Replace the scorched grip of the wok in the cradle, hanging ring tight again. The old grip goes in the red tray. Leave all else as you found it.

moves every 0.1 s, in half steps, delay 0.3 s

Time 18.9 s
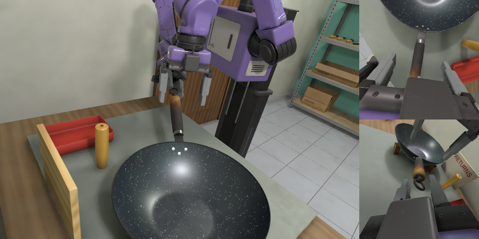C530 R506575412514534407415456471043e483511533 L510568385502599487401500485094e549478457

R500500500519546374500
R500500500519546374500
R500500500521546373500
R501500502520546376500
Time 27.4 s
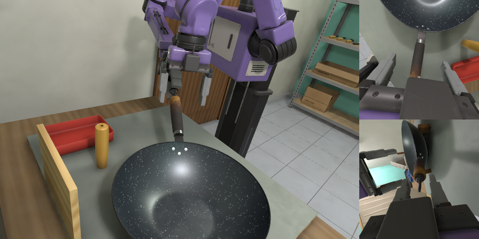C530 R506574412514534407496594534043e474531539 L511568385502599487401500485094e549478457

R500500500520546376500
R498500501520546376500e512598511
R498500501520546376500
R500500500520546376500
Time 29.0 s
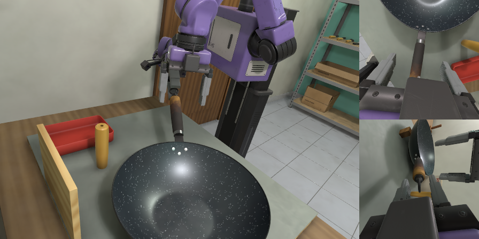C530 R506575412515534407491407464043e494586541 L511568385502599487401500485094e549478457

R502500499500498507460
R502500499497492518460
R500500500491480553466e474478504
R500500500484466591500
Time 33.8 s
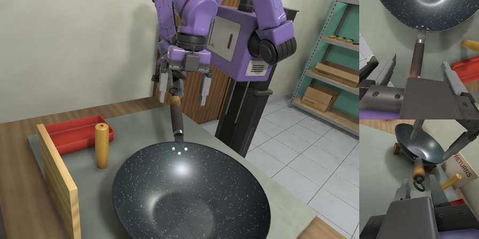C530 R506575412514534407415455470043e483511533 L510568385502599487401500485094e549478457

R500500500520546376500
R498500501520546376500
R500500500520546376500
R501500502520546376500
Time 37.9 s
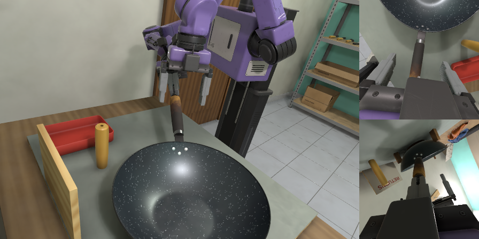C530 R506575412515534407598480508005e476562544 L510568385502599487401500485094e549478457

R500498500478454625500
R500498500478454625500
R501500502478454625500
R500498500478454625500
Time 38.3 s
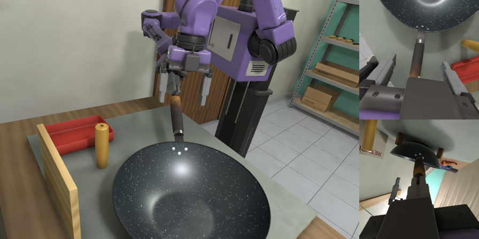C530 R506575412515534407578554532005e472546543 L510568385502599487401500485094e549478457

R501498502478454625500
R501498502478454625500
R500500500478454625500
R500500500478454625500
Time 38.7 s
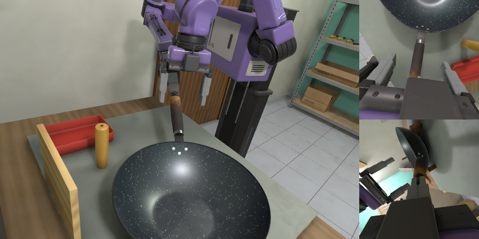C530 R506575412515534407497594534005e473531540 L510568385502599487401500485094e549478457

R500500500478454625500
R498500501480454624500e515462490
R498500501478454625500
R498500501478454625500
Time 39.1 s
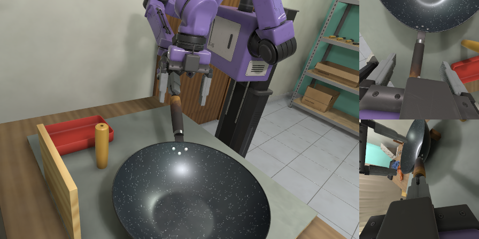C530 R506575413515534407425565511005e476523538 L510568385502599487401500485094e549478457

R500500500478454625500
R500498500478454625500
R500498500478454625500
R500500500478454625500
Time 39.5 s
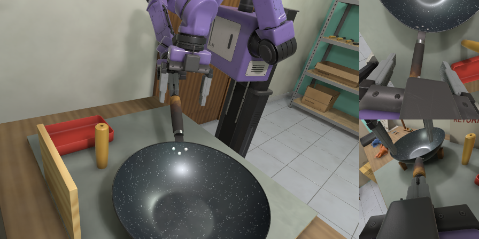C530 R506575413515534407402493481005e479516535 L511568385502599487401500485094e549478457

R501500502478454625500
R501500502480456617500e556448472
R501498502486470582500
hold
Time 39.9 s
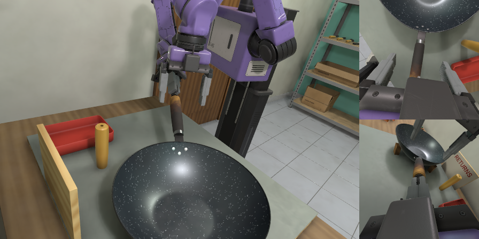C530 R506575413515534407443426463005e487507531 L510568385502599487401500485094e549478457

hold
hold
R500500500500500500500
hold
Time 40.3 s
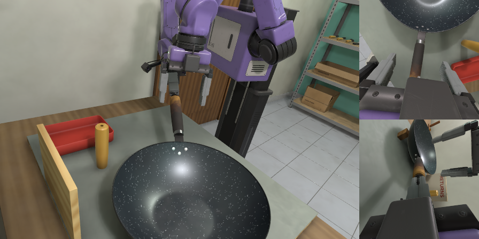C530 R506574413515534407488408464005e492502528 L511568385502599487401500485094e549478457

hold
R500500500500502493538
R500500500503506482500
R500500500508518450500
R498500501516532417500
R499500503519540393500
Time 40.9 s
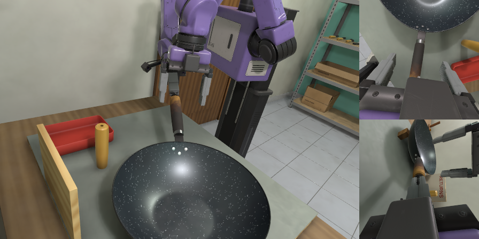C530 R506575413515534407487408464025e492503529 L511568385502599487401500485094e549478457

R499500503521542384500
R500498500520542383500
R500498500520542383500
R500500500520542383500
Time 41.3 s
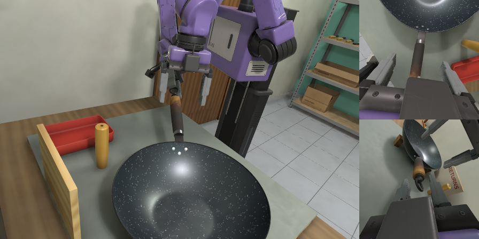C530 R506575413515534407438430464043e484509532 L510568385502599487401500485094e549478457

R500500500520542383500
R500500500520544386500
R500500500520544386500e479542516
R503500501520542386500
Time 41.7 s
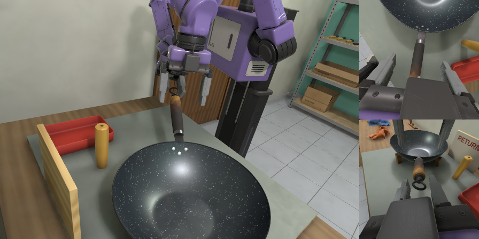C530 R506575413515534407402494481043e479517536 L510568385502599487401500485094e549478457

R501500502520542383500
R500498500520542383500
R500500500520542383500
R500500500520542386500
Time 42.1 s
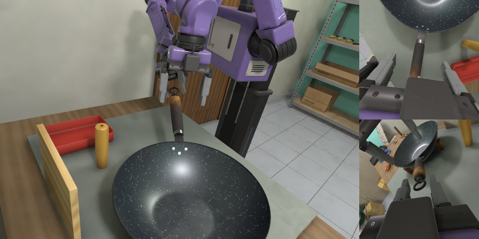C530 R506575413515534407416553506043e476523538 L511568385502599487401500485094e549478457

R500500500518540391500
R500500500513528423500
hold
hold
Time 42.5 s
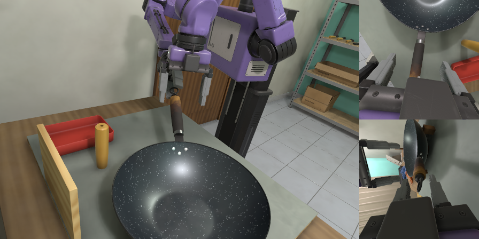C530 R506574413515534407485593532043e473531540 L510568385502599487401500485094e549478457

hold
R500498500500498507460
R500498500497494518460
R501498502491482553466
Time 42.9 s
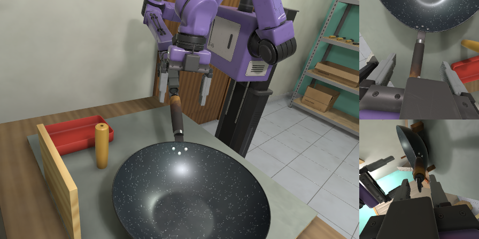C530 R506575413516534407512593536043e473534541 L510568385502599487401500485094e549478457

R501500502484468586500
R501500502481458612500
R500500500479456620500
R500500500479456620500
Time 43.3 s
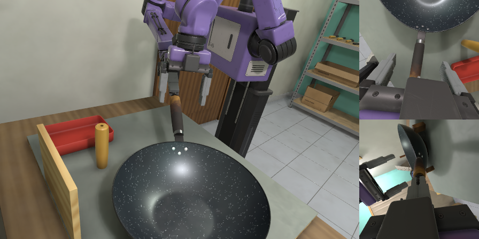C530 R506575413515534407492594534005e473530540 L510568385502599487401500485094e549478457

R500500500479456620500
R500500500479456620500
R500500500479456620500
R498500501479456620500e519464488
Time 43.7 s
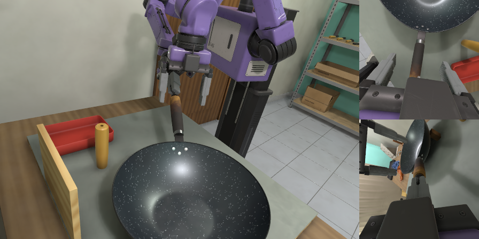C530 R506574413515534407426566512005e476523538 L510568385502599487401500485094e549478457

R498500501480458614500
R499498503487470580500
R500498504492486540500
hold
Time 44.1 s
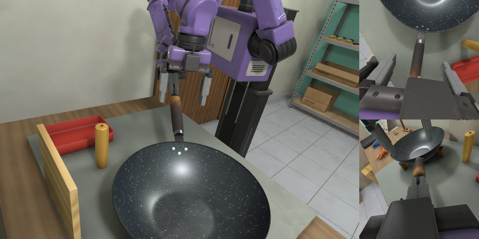C530 R506574413515534407401498483005e479516536 L511568385502599487401500485094e549478457

R499500503
hold
hold
R500494519 L499522513500498500466e503496493
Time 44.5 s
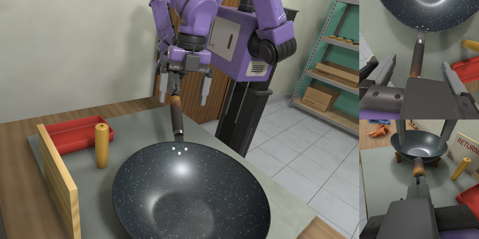C530 R506574413515534407408471475005e480514535 L510568385502599487401500485094e549478457

R506490539500502500500 L496544524e501498494
R532498551499512503500 L494562535e493504497
R562512548499522503500 L496566538e491506496
R583528542499530506500 L496560535e495504492
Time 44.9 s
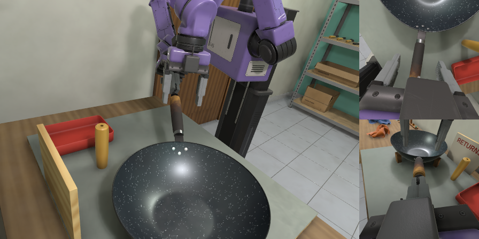C530 R506574416514534407407471475005e480512537 L510571387502599487401500484060e550478456

R587534537499532506500e591450435 L498552527e495504492
R574532531499528506500e565484446 L499532517e497504495
R556524524500522504500e536506463 L498516508e497502499
R530514514e515510479
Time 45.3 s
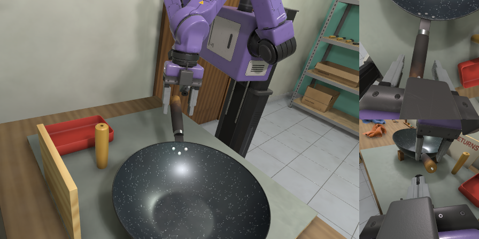C530 R518576424500533406406469489005e493499530 L509582393502599487401500484060e548479455

R514506508
R504502502500502500500
hold
hold
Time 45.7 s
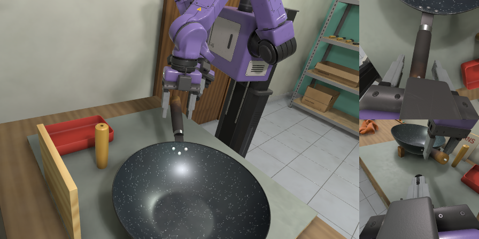C530 R526580427490533406406467498005e497500525 L509584394502599487401500484060e548479455

L498498501498500501460
L498498501498500501460
L498498501500500500461
L499498506
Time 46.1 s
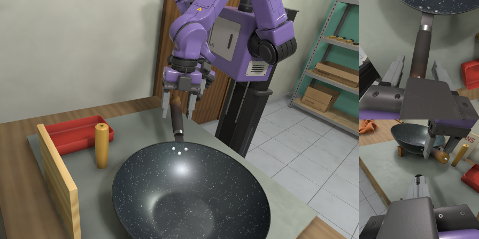C530 R526580427490533406405467498005e497500525 L509584394502599486401500484039e548479455

L496490527e510492515
L492480550e525482524
L489472571e538474530
L486470582e545472526
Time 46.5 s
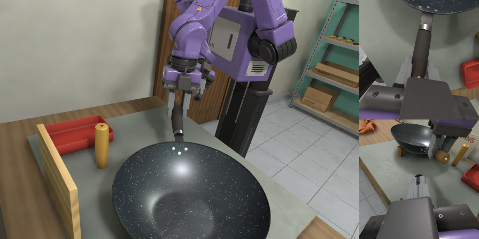C530 R526580427490533406405467498005e497500525 L509584394502599486401500484030e548479456

L485470585500500500500e547472522
L485470585e548474517
L484468583e548478512
L484468583e545480507
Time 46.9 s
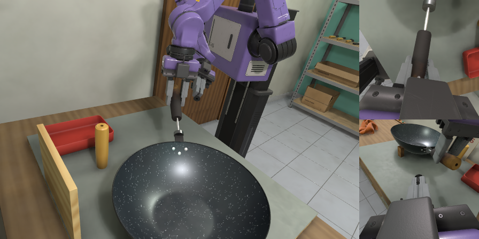C530 R526580427490533406405467498005e497500525 L507579408502599486401500484030e555474462

L478468581500504500500e538484500
L467470571498508501500e525488491
L440480529495522503500e496502479
L417494482490532504500e464516466
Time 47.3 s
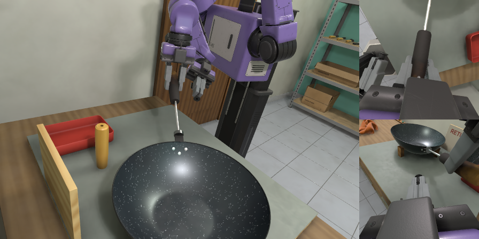C530 R526580427490533406405467498005e497500525 L504573423502599485401500484030e563470464

L402504446489542505500
L397508431485544507500
L396508429484546508500
L397508431484546508500
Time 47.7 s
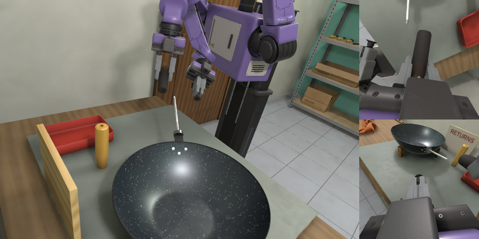C530 R526580427490533406405467498005e497500525 L492571424498598481400498501030e559472459

L397508431483546506500
L398512430483546506500
L402522432485546507500
L408534438485546507500
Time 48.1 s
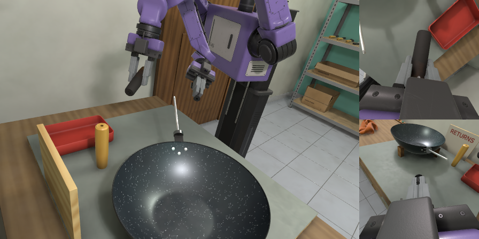C530 R526580427490533406405467498005e497500525 L474572412488596474404496528030e549479451

L417550444484546508500
L423566450484546508500
L429578455484544508500
L436582460485542507500
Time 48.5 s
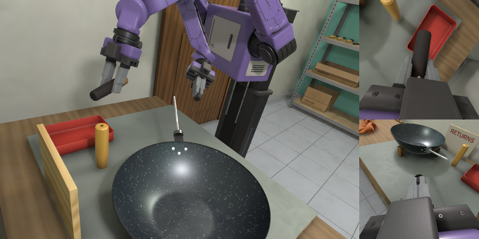C530 R526580427490533406405467498005e497500525 L457578401478593471416496553030e540489442

L448574467487536506500
L462558474489530505500
L478534483
hold
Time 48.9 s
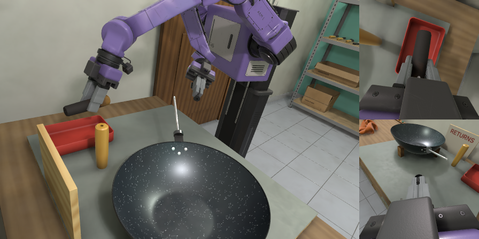C530 R526580427490533406405467498005e497500525 L446590395468590470430499571030e534498436

hold
hold
L500520500
L499540498500498500500
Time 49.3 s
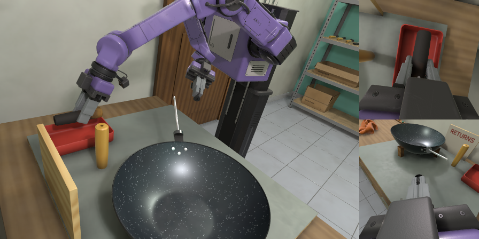C530 R526580427490533406405467498005e497500525 L443596392464588470437500578030e531506432

L499556498500496500500
L498558497499496503500
L498552497499496503500
L499546498
L500530500500496500500
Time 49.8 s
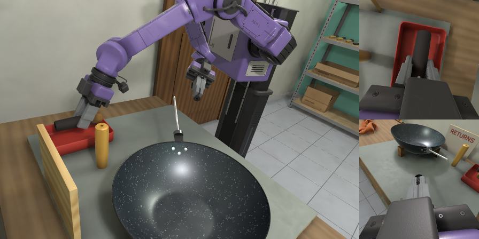C530 R526580427490533406405467498005e497500525 L442602391464588470436500577030e529510433

L500514500500498500500
hold
hold
hold
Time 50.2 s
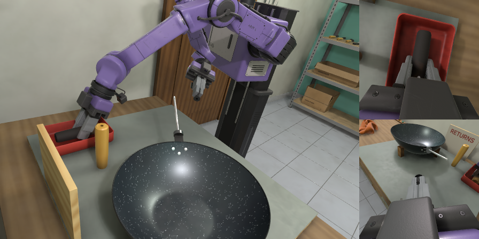C530 R526580427490533406405467498005e497500525 L442610391464588469435500576030e527515433

hold
L500500500500500500530
hold
hold
hold
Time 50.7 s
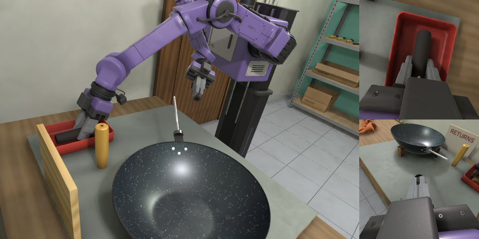C530 R526580427490533406405467498005e497500525 L442610391464588469435500576030e527515433

hold
hold
L500484500
L500454500
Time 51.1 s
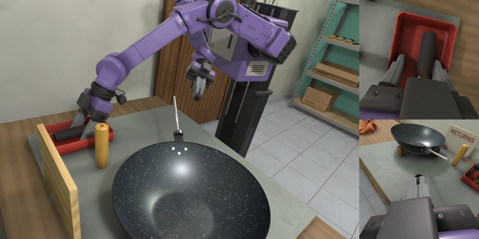C530 R526580427490533406405467498005e497500525 L442610391464588469435500576060e527515433

L511424498498502501500
L528408496496506505500
L556406491493510507500
L580408484490514511500
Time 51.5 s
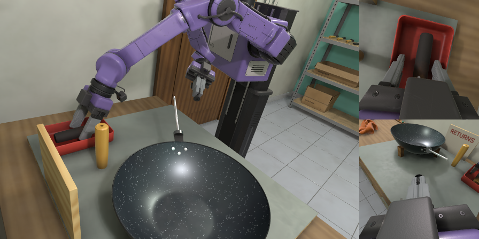C530 R526580427490533406405467498005e497500525 L442604391464588469435500576060e529510433

L599416473490518514500
L606426461489522516500
L606440447489524519500
L600454437487524520500
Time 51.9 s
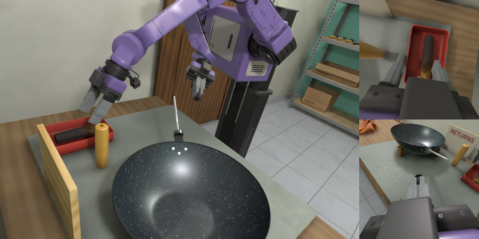C530 R526580427490533406405467498005e497500525 L454588388456583467441500581060e540492434

L586470434489522519500
L567480441492520517500
L543490456494514513500
L523496476
